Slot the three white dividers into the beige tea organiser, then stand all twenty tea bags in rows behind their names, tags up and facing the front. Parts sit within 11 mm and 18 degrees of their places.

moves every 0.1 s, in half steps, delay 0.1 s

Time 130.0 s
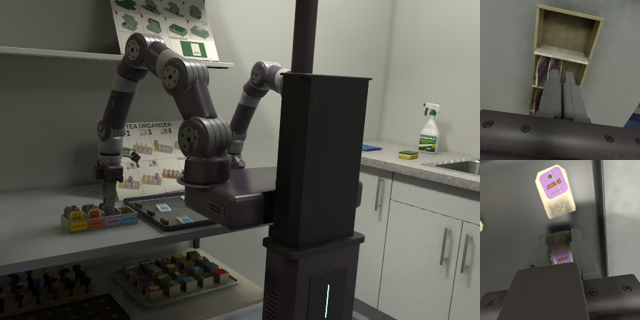C510 R495602676490599509584504554030e526490636 L408593592495600507560508420006e442479563

R417430434460558526500 L524438524515440472500
R405438427458556527500 L533446540519426465500
R401440425458552527500 L541446552523420460500
R400446423455550527500 L549446563525420456500
R398450425452552529500 L555446571526420453500
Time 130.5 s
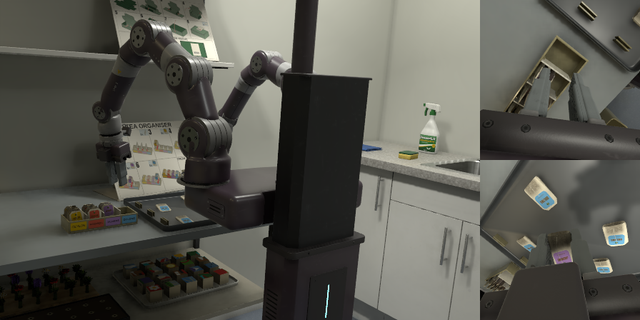C510 R474585661468594488595532502030e524482629 L415577600512597522592497461027e446471558

R401458428449554528500 L557448578526422450500
R405464434447554529500 L556454580527426447500
R417476444448550527500 L555464581525430446500
R430488456454542522500 L553476580524438447500
R454498473471526515500 L546492573517462461500
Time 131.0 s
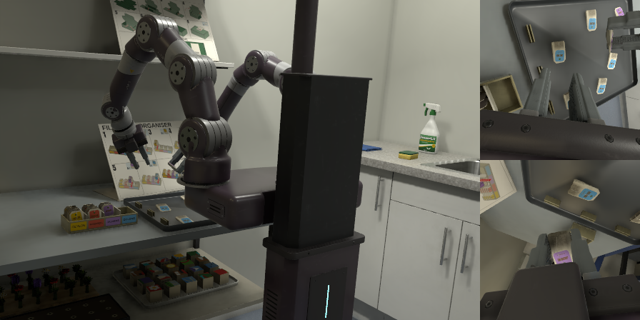C510 R448576644438574473573541445030e519484625 L430566619527580554587456521027e450469558

R477500484487512509500 L537506557510484476500
R493500493 L523508533
hold
R502498499 L503500500
L502498499502500499500
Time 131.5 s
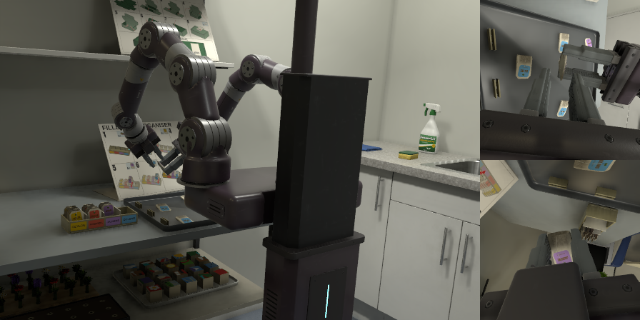C510 R441576640430566472562537431030e517486625 L437566631531570565572438531027e450472563

hold
hold
L504504509503500500500
L505508518506498501500
L507510520506498501500
